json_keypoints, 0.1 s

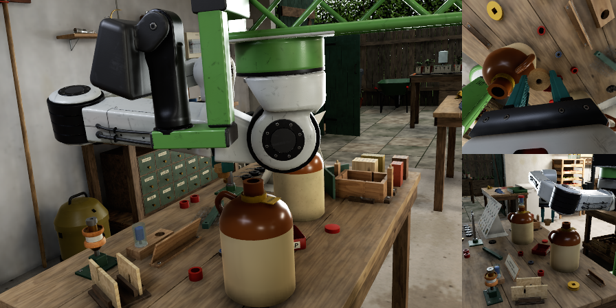R 511 -257 292, 1 -1 -100, 66 -75 1, 43. Base. Camera 251 664 551, 24 -94 -24, -97 -23 -8
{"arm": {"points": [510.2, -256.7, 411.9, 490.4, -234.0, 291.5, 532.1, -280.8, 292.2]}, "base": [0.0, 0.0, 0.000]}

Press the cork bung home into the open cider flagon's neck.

{"arm": {"points": [472.0, -229.5, 434.0, 455.2, -210.8, 313.9, 489.2, -248.9, 314.1]}, "base": [0.3, 0.1, 0.000]}
